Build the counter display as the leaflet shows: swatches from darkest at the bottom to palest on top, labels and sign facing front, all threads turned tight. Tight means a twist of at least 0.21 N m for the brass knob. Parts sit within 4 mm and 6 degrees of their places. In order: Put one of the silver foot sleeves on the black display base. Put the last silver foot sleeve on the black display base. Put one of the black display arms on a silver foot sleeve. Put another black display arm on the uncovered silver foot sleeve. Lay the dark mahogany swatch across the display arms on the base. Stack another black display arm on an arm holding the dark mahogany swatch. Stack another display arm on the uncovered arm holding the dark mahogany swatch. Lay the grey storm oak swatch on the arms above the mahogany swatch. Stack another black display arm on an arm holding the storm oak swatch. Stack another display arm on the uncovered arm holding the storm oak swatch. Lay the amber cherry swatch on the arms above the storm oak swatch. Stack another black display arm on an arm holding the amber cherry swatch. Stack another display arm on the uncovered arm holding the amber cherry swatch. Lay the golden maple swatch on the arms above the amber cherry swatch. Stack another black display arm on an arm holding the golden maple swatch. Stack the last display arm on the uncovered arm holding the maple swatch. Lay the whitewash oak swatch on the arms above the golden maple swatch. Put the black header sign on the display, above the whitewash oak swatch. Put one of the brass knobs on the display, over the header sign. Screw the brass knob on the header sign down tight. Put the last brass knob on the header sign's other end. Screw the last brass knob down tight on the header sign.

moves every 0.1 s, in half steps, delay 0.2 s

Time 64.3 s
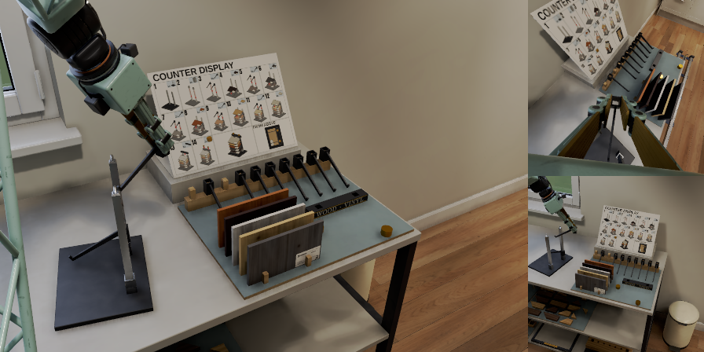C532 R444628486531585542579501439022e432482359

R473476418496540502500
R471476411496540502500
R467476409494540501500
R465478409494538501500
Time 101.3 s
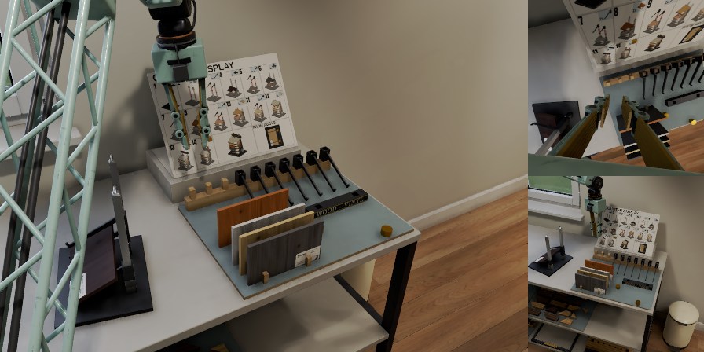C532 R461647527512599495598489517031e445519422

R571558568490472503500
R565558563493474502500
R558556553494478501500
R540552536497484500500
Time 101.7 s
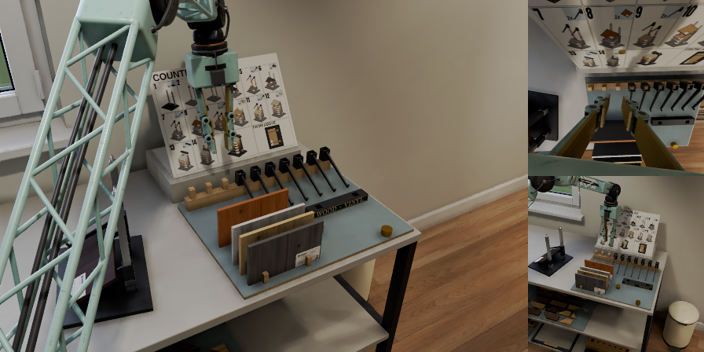C532 R476658542509599487592497539031e455540440

R527546521498490499500
R513530505
R503520502502498497500
hold
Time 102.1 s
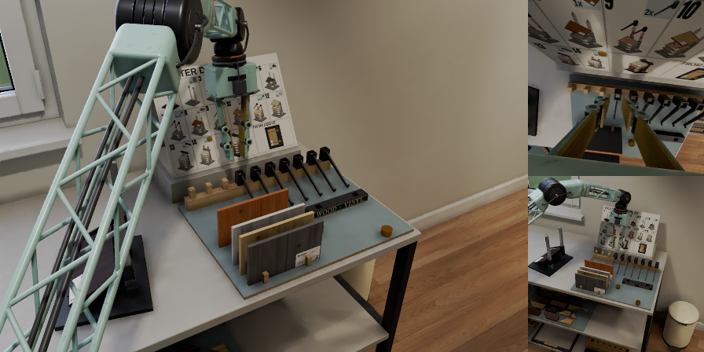C532 R485668549508598483587501550031e460557450

hold
R500500500
hold
hold
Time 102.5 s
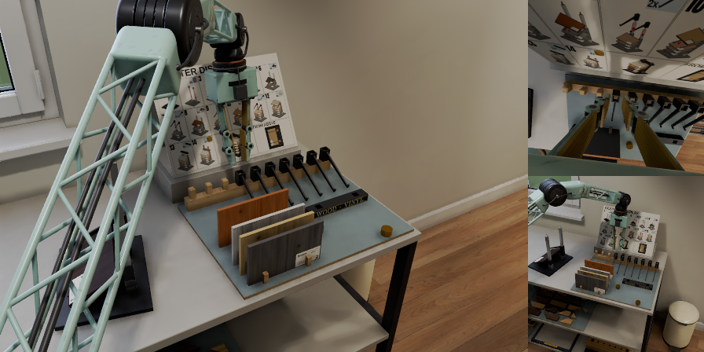C532 R486671550510598484586500551031e460557450

R502516497
R503534492
R505546491
R505544494503500500500
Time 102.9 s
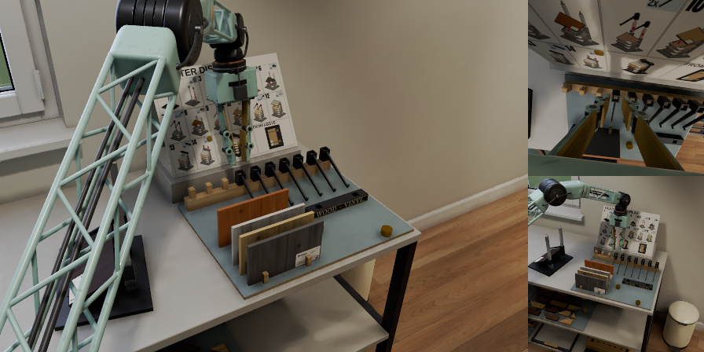C532 R486672549510598485586499551031e460557450

R504534495
R502524497
R501512498500500500500
R500504500
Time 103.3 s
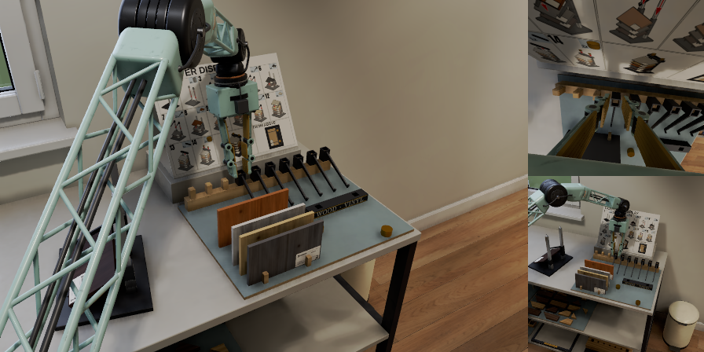C532 R487681548510598485586499551031e461558451

hold
R500498500500500500478
R500500500
hold
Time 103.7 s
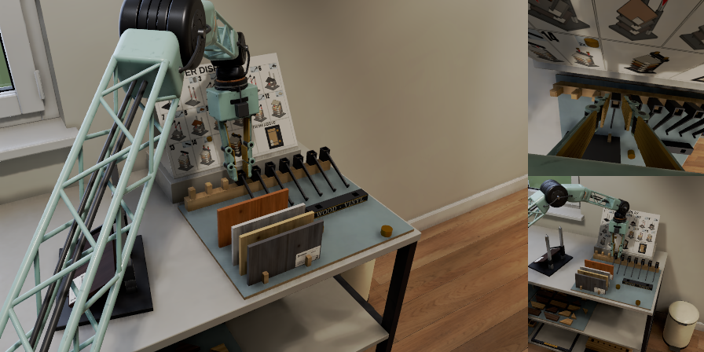C532 R487682548510598485586499551031e461558451

hold
hold
hold
R500480500
R500458500
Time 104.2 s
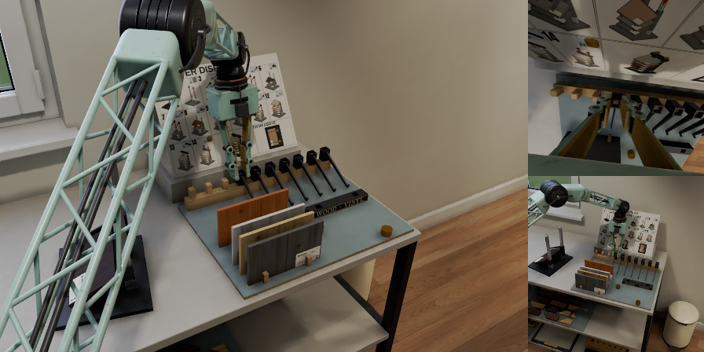C532 R487682548510598485586499551022e461558451

R498436499500502500500
R497428495500506500500
R489418479500516500500
R479412458500526500500
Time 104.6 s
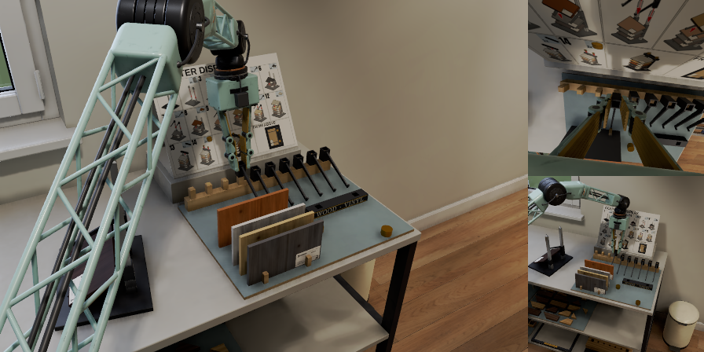C532 R487673548510598485587499550022e461555449

R468420440499534502500
R463428428496536502500
R459440422496538502500
R459448422495538503500
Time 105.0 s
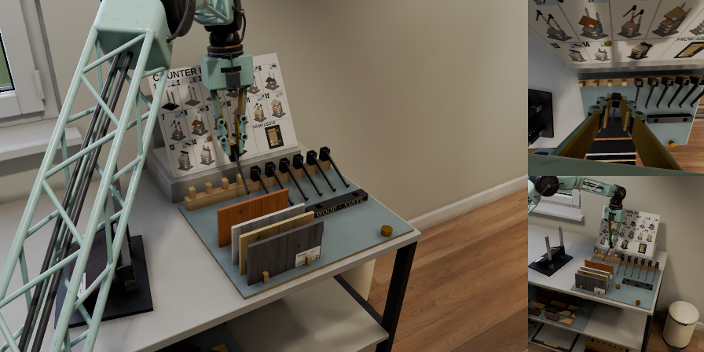C532 R482656538507599485595498532022e459542441

R462454425495538503500
R464460426495540503500
R463462428495540503500
R464466429495538503500
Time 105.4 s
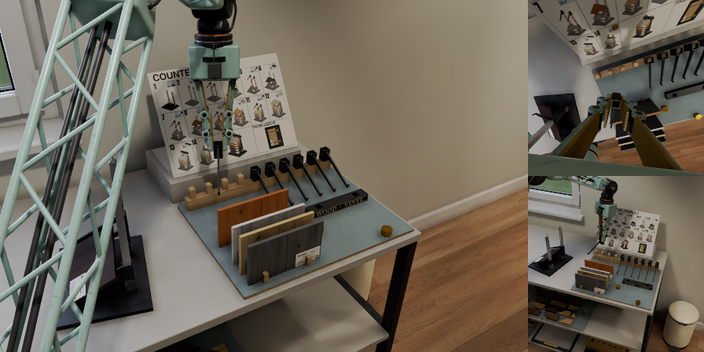C532 R473646523502599484600499505022e456525427

R464466429495538503500
R464468429495538503500
R465468432496538502500
R465468432496538502500
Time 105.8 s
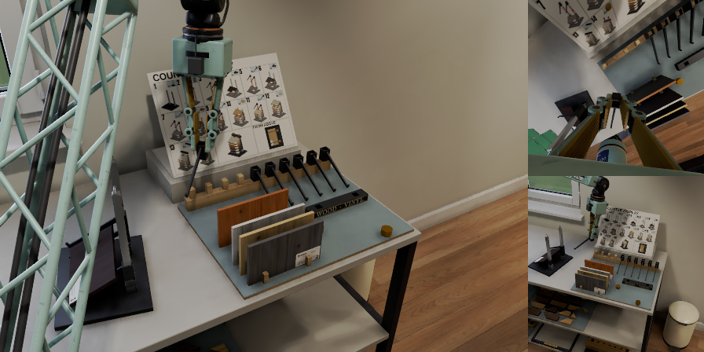C532 R465639508496599484597500478022e453513415

R465468432495540503500
R465468432495538503500
R463468430495538503500
R463466428496538502500
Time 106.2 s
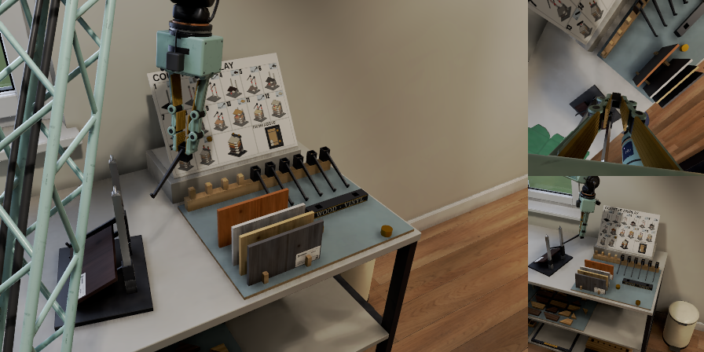C532 R458632494491598485587500451022e451503401

R463466428496538502500
R461466426496538502500
R459466425496538502500
R459464420498538503500
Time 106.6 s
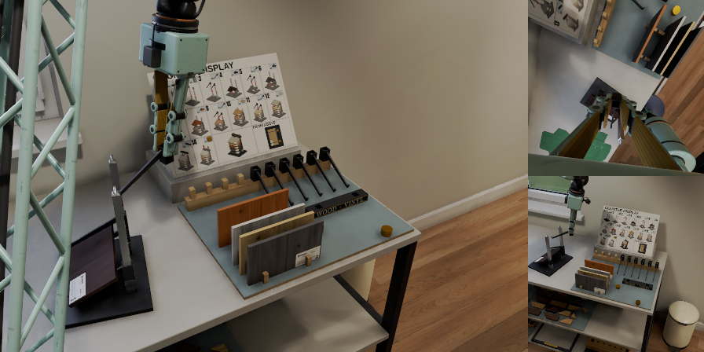C532 R450626479487598488571501429022e448493386

R455464414498538503500
R453466410498536503500
R455474414496532502500
R459482422495528503500
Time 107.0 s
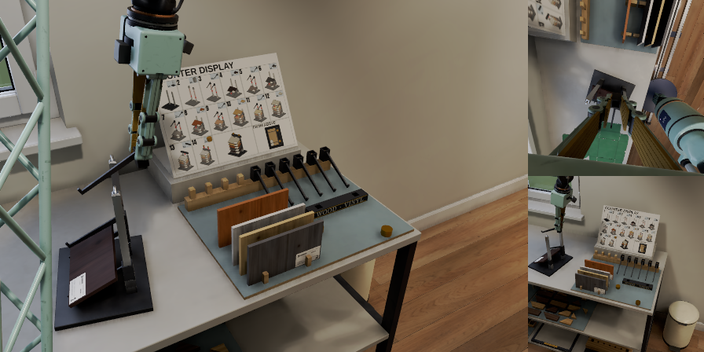C532 R441619463483598492549502413022e445485367

R469500443495520503500
R481516462496512502500
R492522484496506502500
R497518495
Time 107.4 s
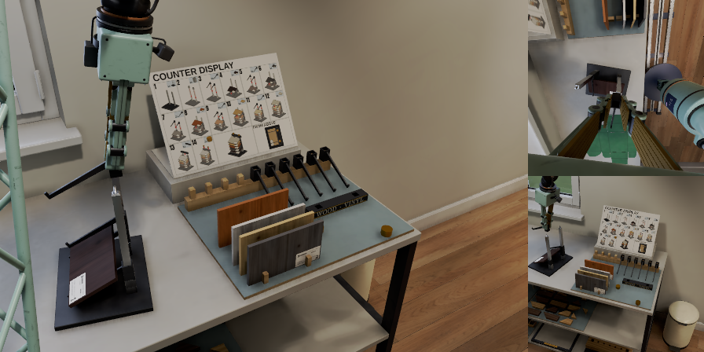C532 R433616448481598495532501405022e441479349

R500508500
hold
hold
hold
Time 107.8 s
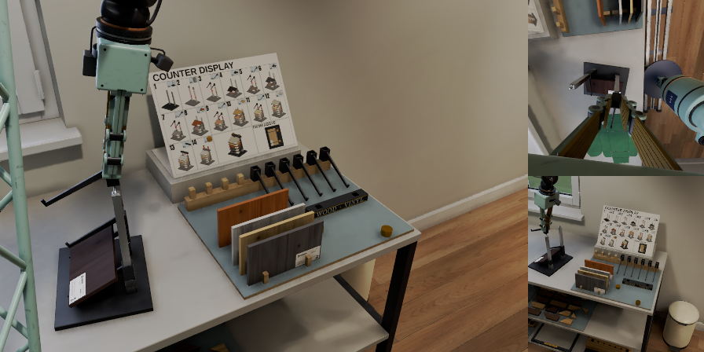C532 R432620447480598493530500405022e441479349

hold
R500510503
R500520503
R500526503
R500524500
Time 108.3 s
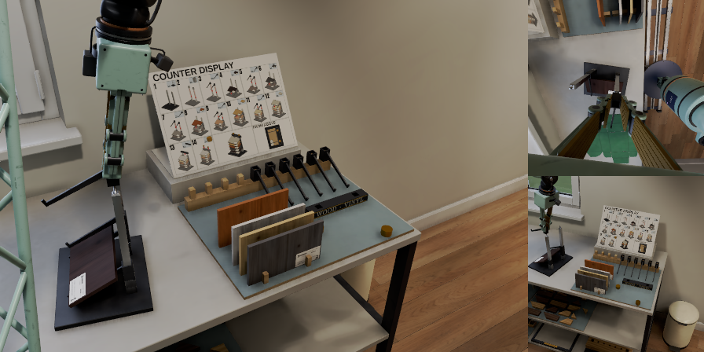C532 R432620447480598494530500405022e441479350

R501524498501500498500
R501528498
R500540500
R500556500
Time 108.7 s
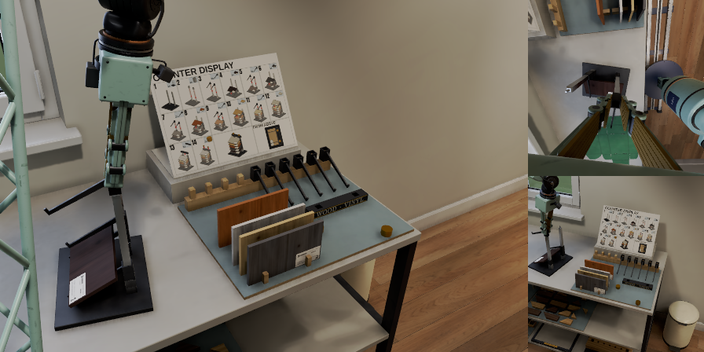C532 R432625447480598493531500405022e442480353

R500578500
R500590500
R500598500
R500596500
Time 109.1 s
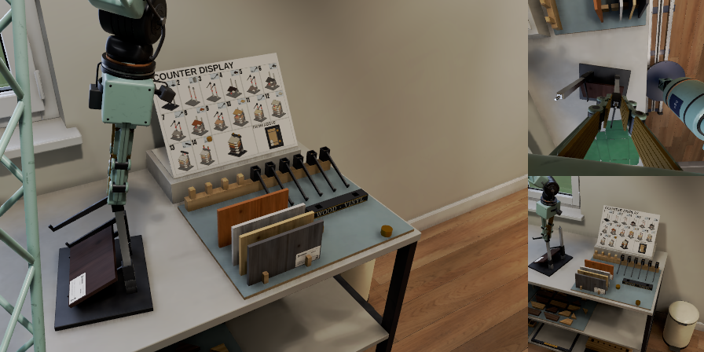C532 R432637447480598493531499405022e442482360

R500592500
R500584500
R500568500
R500554500
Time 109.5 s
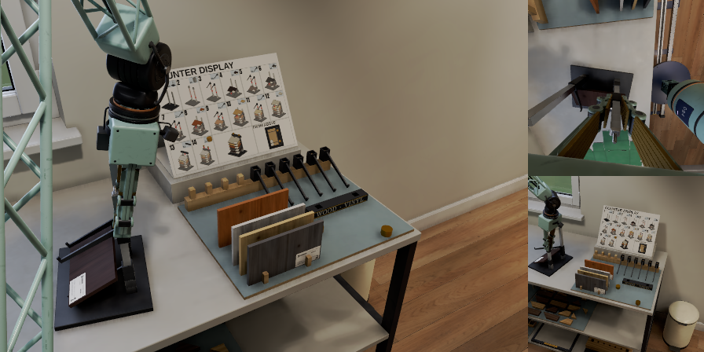C532 R432657447480598493531499405022e443488374

R500536500
R500524500
R502512501
hold
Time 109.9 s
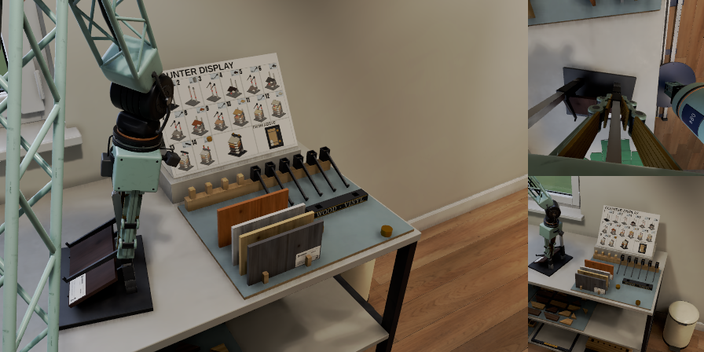C532 R432670447480598494531500405022e444492383

hold
R500500500
hold
hold
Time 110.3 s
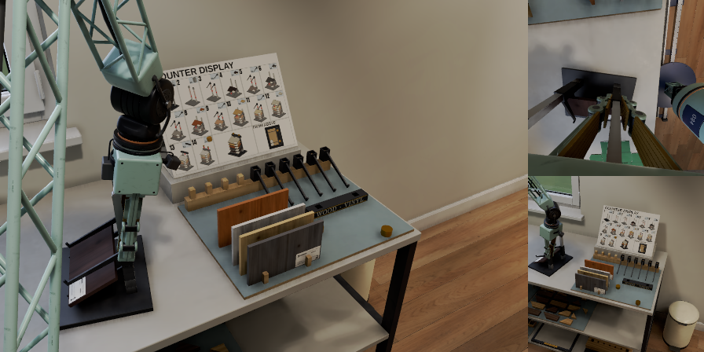C532 R432671447481598493531500405022e444492384

hold
R500500500
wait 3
R500500500500500500510
R500500500500500500509
hold
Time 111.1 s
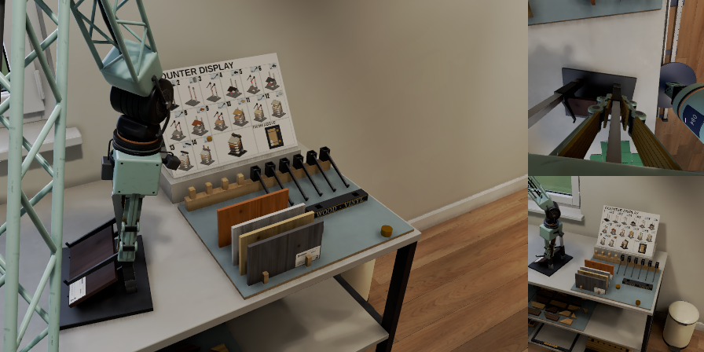C532 R432671447481598494531500405022e444492384

hold
hold
hold
R503484502
R508464503
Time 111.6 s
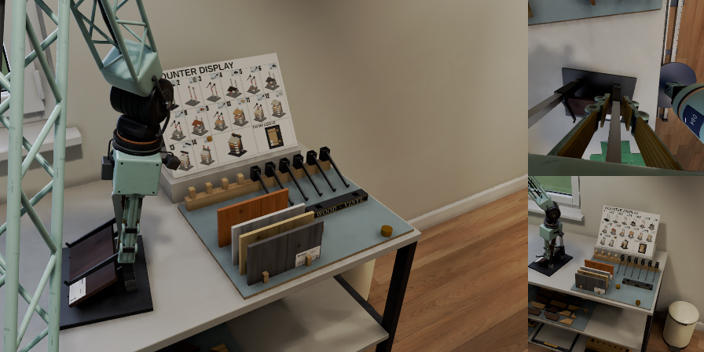C532 R432671447481598494531500405031e444492384

R516446505506498499500
R525440507508496499500
R540438511511496499500
R556442516510498497496
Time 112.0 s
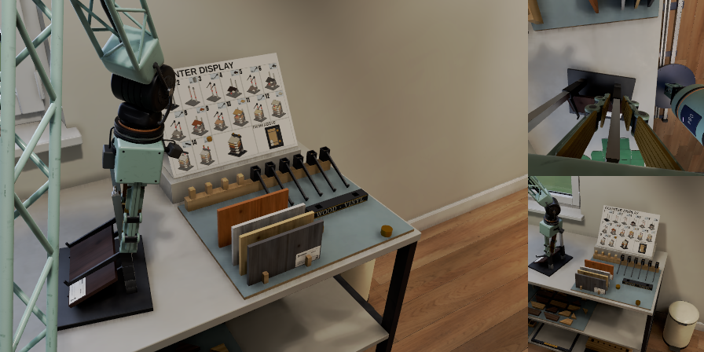C532 R434663448481598496532502405031e444489378

R576454519508498496500
R594466526505496497493
R604480526502494494500
R607490528501494493497
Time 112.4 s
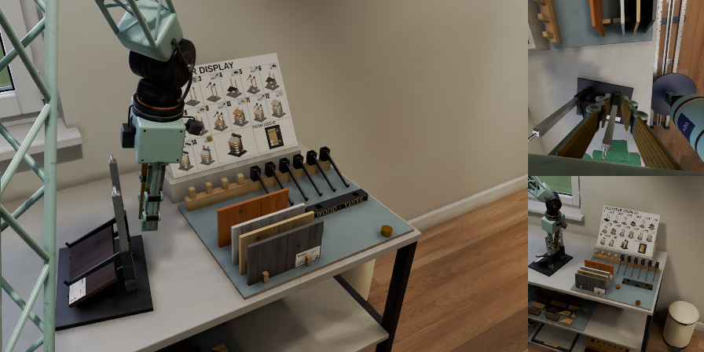C532 R447651451482598503534509406025e447485367

R607498525498494493500
R609506527498492493497
R609510527498490493500
R609512527498490493500
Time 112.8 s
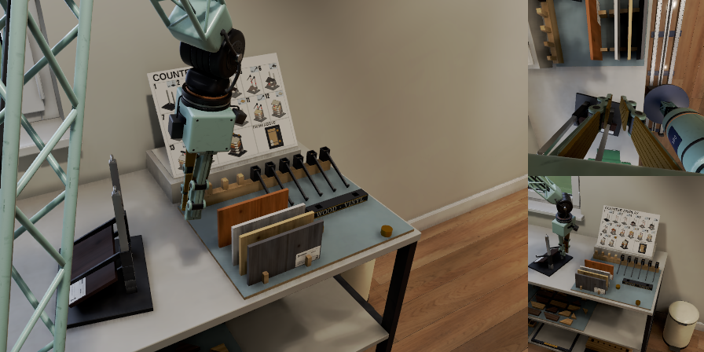C532 R470649456484599502538508408019e456487369

R607516528496492492500
R607518525497492490500
R606520524497492490500
R606522524498492493500
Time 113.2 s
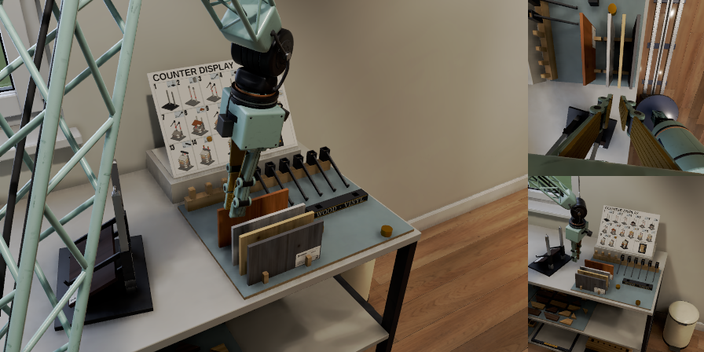C532 R492651461486599499545505411018e467492378

R596528524498494493500
R584532520497496495500
R557534514497496495500
R537536508
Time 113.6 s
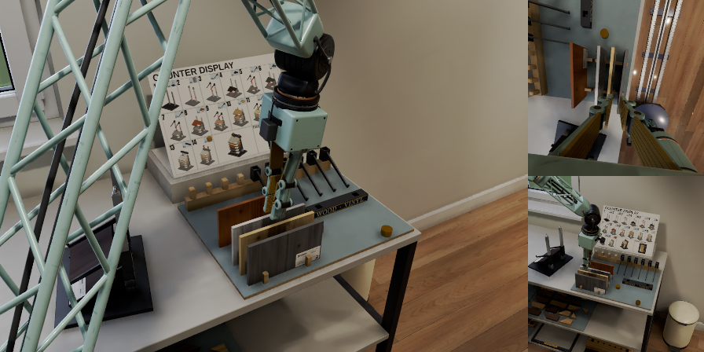C532 R513656466488599496549503413018e478498386

R513528503498498496500
R503518500
hold
R498504499501500498500
